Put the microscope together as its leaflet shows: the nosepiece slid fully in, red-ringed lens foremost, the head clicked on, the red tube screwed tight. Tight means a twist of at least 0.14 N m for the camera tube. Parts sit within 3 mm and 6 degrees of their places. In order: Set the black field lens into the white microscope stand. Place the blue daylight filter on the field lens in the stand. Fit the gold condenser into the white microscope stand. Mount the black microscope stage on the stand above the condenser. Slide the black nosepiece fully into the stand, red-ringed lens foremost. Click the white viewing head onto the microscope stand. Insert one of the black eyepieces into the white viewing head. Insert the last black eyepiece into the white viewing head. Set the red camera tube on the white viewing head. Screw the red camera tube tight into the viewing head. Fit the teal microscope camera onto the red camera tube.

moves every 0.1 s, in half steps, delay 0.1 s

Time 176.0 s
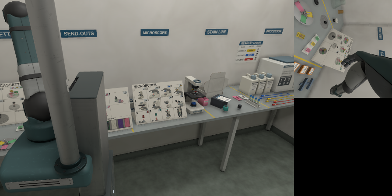C525 R338620528516564575402502520076t515502624i523592626m506592625e385510443

B508500499
B504500499
B502500498
B502500493
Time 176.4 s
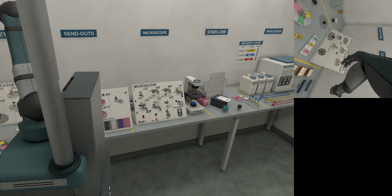C525 R337620528517564575402501520076t515502624i523592626m506592625e383510443

B505500486
B507500479
B510499473
R501500502 B512499466
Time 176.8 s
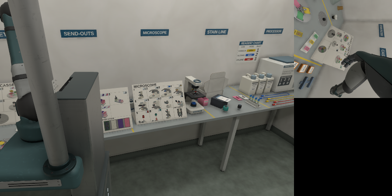C525 R341620533521564574403501526076t515502624i523592626m506592625e383510445

B514499460
B515499455
B517499449
B520499444
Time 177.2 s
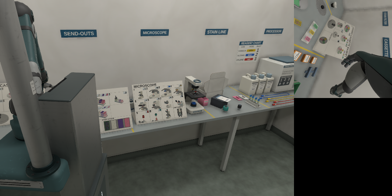C525 R353620543531564571408501539076t515502624i523592626m506592625e382510451

B522499439
R500500500 B523498434
B524498430
B525498428
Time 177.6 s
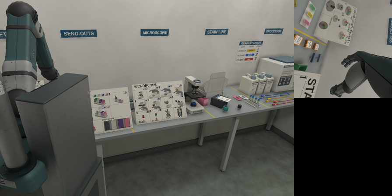C525 R373620554544564563417502556076t515502624i523592626m506592625e383510458

B526498425
B527498421
R502500501 B528497419
B529497417
